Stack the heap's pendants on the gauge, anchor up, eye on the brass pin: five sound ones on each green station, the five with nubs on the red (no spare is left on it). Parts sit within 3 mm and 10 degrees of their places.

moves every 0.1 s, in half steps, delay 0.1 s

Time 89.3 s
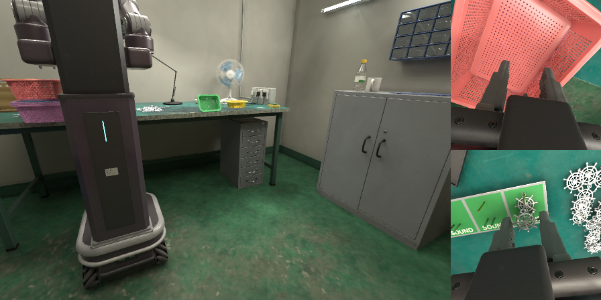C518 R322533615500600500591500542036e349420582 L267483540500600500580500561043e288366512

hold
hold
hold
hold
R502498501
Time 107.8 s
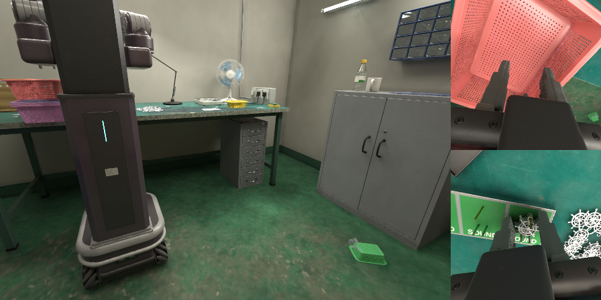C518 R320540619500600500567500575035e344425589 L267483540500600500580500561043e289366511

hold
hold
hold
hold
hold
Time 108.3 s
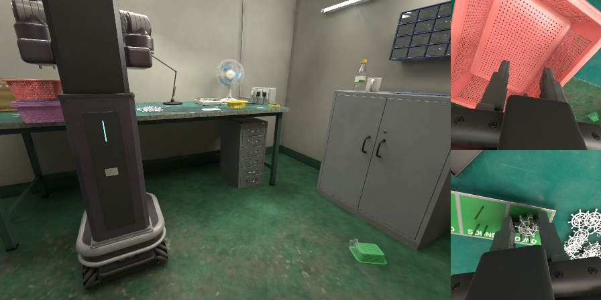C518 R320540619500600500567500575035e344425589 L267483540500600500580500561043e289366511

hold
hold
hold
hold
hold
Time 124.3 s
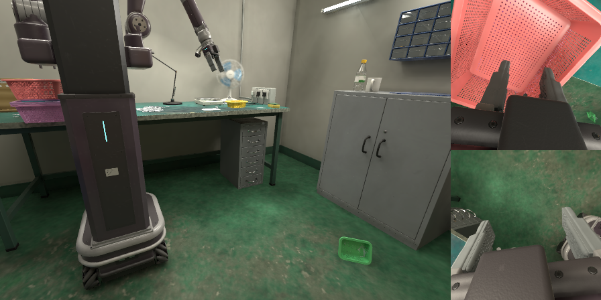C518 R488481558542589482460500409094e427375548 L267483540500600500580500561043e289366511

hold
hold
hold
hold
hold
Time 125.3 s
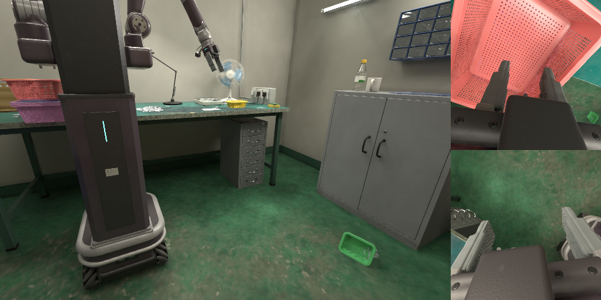C518 R488481558542589482460500409094e427375548 L267483540500600500580500561043e289366511

hold
hold
hold
hold
hold
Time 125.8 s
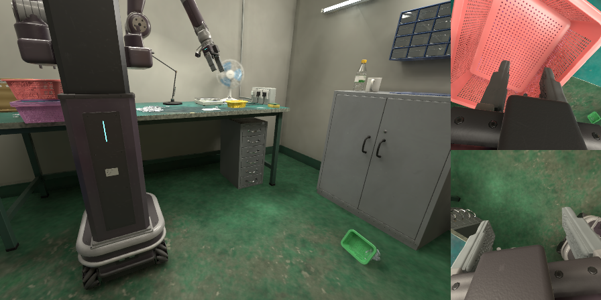C518 R488481558542589482460500409094e427375548 L267483540500600500580500561043e289366511

hold
hold
hold
hold
hold
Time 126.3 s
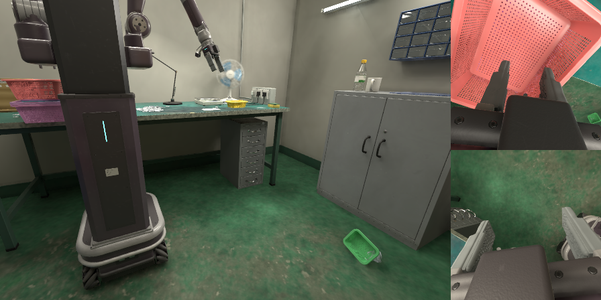C518 R488481558542589482460500409094e427375548 L267483540500600500580500561043e289366511

hold
hold
hold
hold
hold
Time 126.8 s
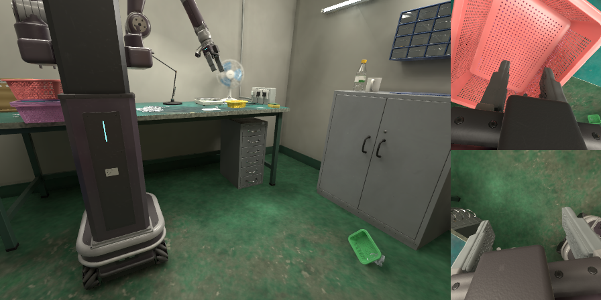C518 R488481558542589482460500409094e427375548 L267483540500600500580500561043e289366511

hold
hold
hold
hold
hold
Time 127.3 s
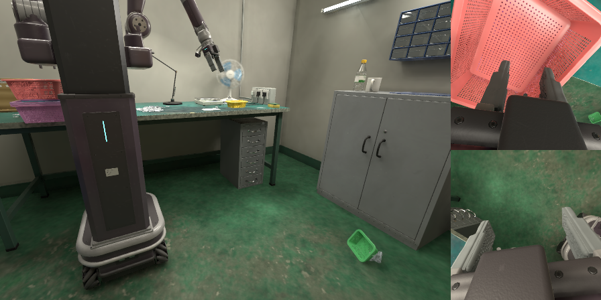C518 R488481558542589482460500409094e427375548 L267483540500600500580500561043e289366511

hold
hold
hold
hold
hold
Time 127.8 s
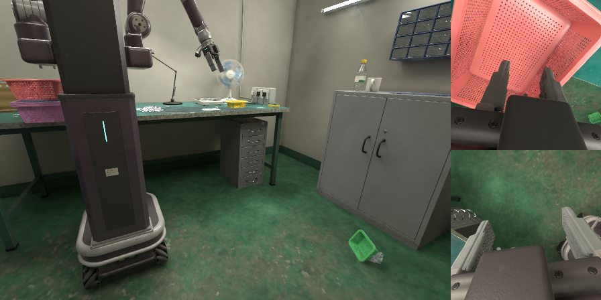C518 R488481558542589482460500409094e427375548 L267483540500600500580500561043e289366511

hold
hold
hold
hold
hold
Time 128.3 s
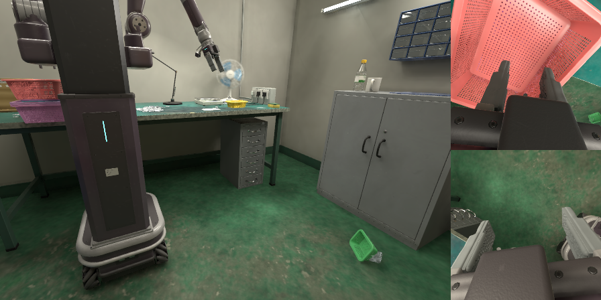C518 R488481558542589482460500409094e427375548 L267483540500600500580500561043e289366511

hold
hold
hold
hold
hold
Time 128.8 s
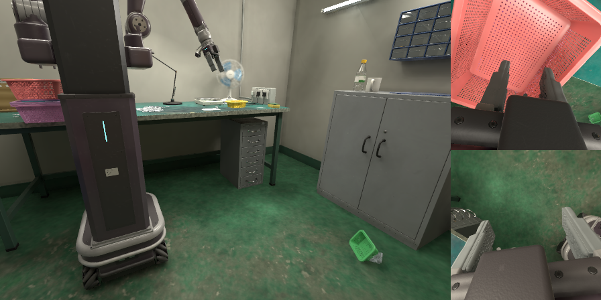C518 R488481558542589482460500409094e427375548 L267483540500600500580500561043e289366511

hold
hold
hold
hold
hold
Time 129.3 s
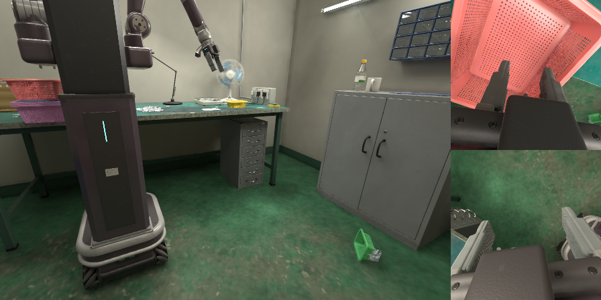C518 R488481558542589482460500409094e427375548 L267483540500600500580500561043e289366511

hold
hold
hold
hold
hold
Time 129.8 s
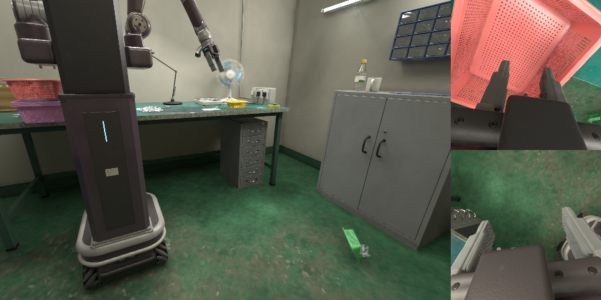C518 R488481558542589482460500409094e427375548 L267483540500600500580500561043e289366511

hold
hold
hold
hold
hold
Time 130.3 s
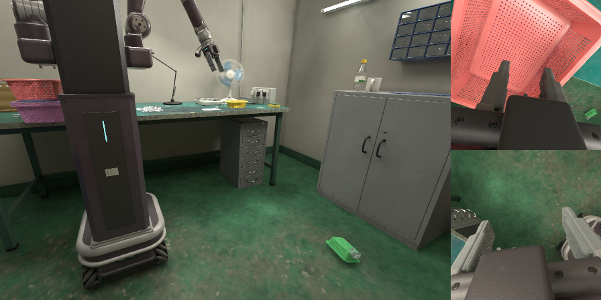C518 R488481558542589482460500409094e427375548 L267483540500600500580500561043e289366511

hold
hold
hold
hold
hold
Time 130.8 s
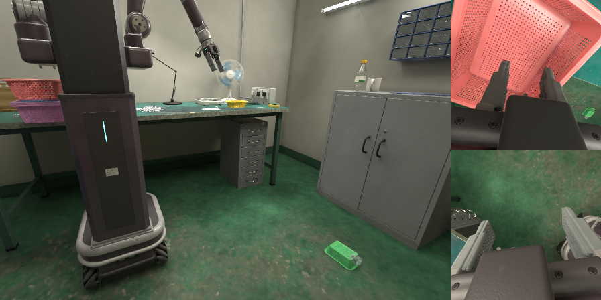C518 R488481558542589482460500409094e427375548 L267483540500600500580500561043e289366511

hold
hold
hold
hold
hold
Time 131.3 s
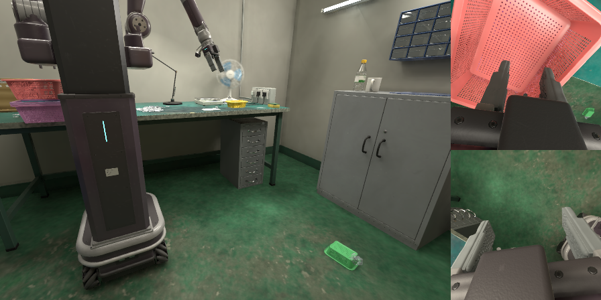C518 R488481558542589482460500409094e427375548 L267483540500600500580500561043e289366511

hold
hold
hold
hold
hold
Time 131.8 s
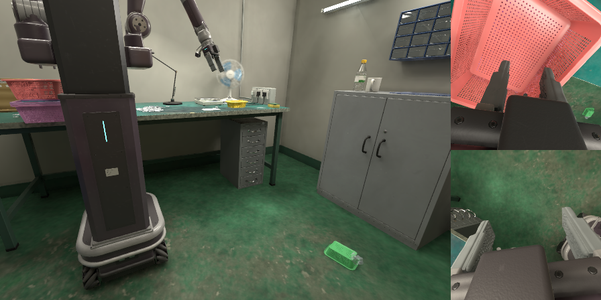C518 R488481558542589482460500409094e427375548 L267483540500600500580500561043e289366511

hold
hold
hold
hold
hold
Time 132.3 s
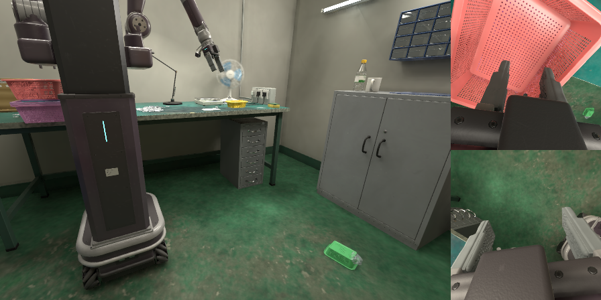C518 R488481558542589482460500409094e427375548 L267483540500600500580500561043e289366511

hold
hold
hold
hold
hold
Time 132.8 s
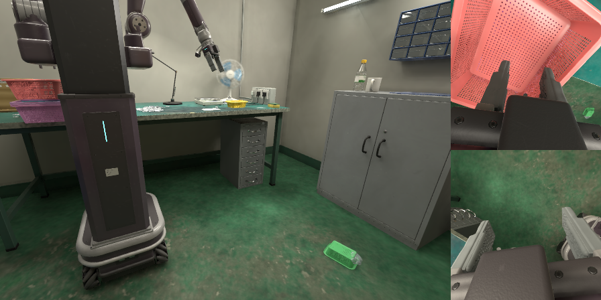C518 R488481558542589482460500409094e427375548 L267483540500600500580500561043e289366511

hold
hold
hold
hold
hold
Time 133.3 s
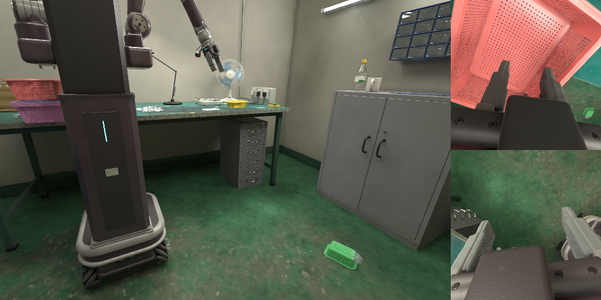C518 R488481558542589482460500409094e427375548 L267483540500600500580500561043e289366511

hold
hold
hold
hold
hold
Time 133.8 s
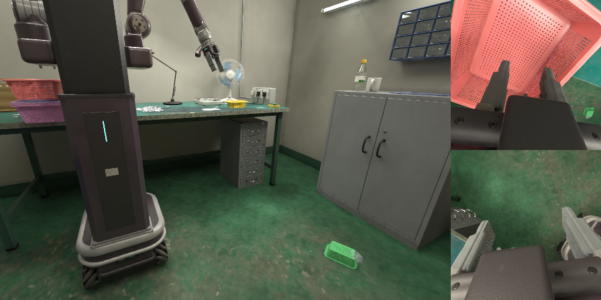C518 R488481558542589482460500409094e427375548 L267483540500600500580500561043e289366511

hold
hold
hold
hold
hold
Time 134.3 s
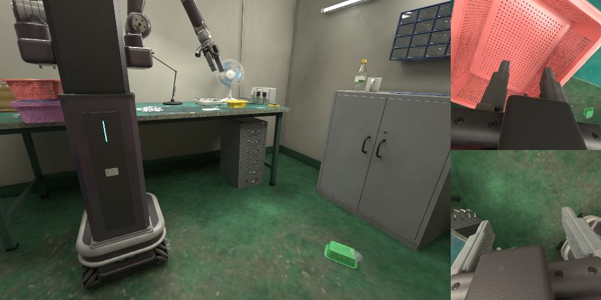C518 R488481558542589482460500409094e427375548 L267483540500600500580500561043e289366511

hold
hold
hold
hold
hold
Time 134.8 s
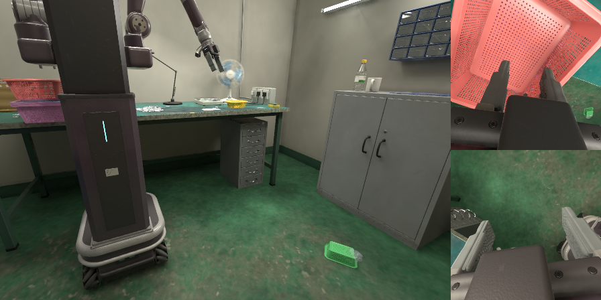C518 R488481558542589482460500409094e427375548 L267483540500600500580500561043e289366511

hold
hold
hold
hold
hold
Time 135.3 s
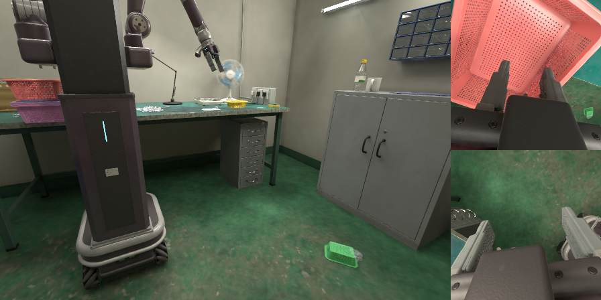C518 R488481558542589482460500409094e427375548 L267483540500600500580500561043e289366511

hold
hold
hold
hold
hold
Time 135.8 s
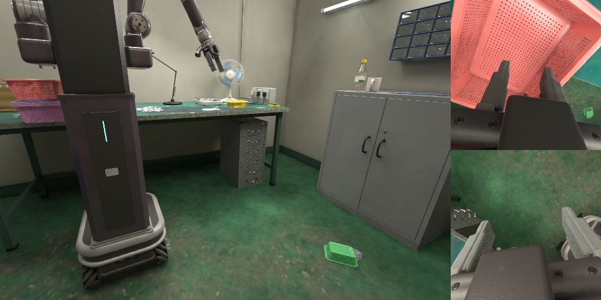C518 R488481558542589482460500409094e427375548 L267483540500600500580500561043e289366511

hold
hold
hold
hold
hold
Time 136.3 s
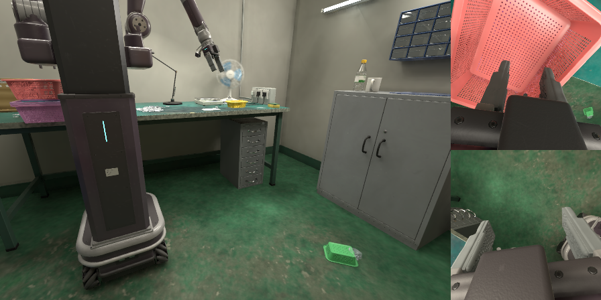C518 R488481558542589482460500409094e427375548 L267483540500600500580500561043e289366511

hold
hold
hold
hold
B497500500
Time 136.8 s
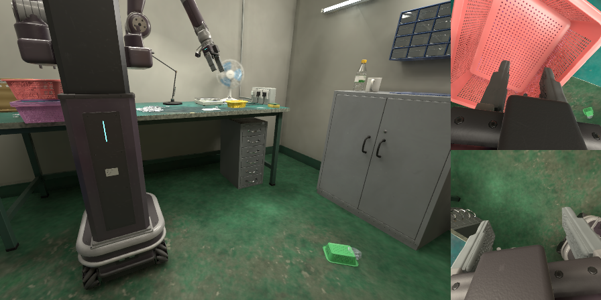C518 R488481558542589482460500409094e427375548 L267483540500600500580500561043e289366511

B488500500
B476500500
B464500500
B453500499
B444500499
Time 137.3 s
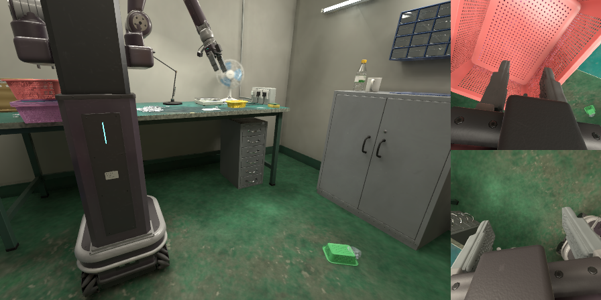C518 R493481548542589481460500409094e432375539 L272483530500600500580500561043e293366503

B439500500
B436500500
B436500499
B439500499
B444500500
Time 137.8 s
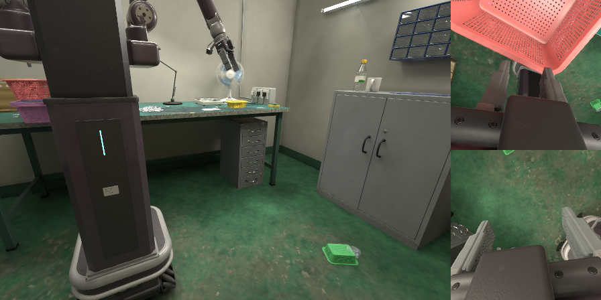C518 R509481517541589481459500409094e446375510 L287483500500600500580500560043e307366474

B452500500
B461500500
B473500500
B485500500
B496499498
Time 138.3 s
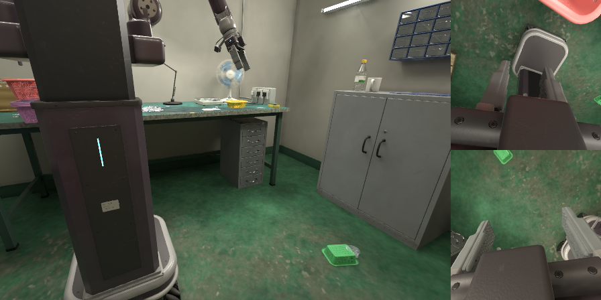C518 R519481497541589482459500409094e457375488 L297482480500600500580500560043e318366453

B503498495
B506495489
B508492483
B510489477
B512486472
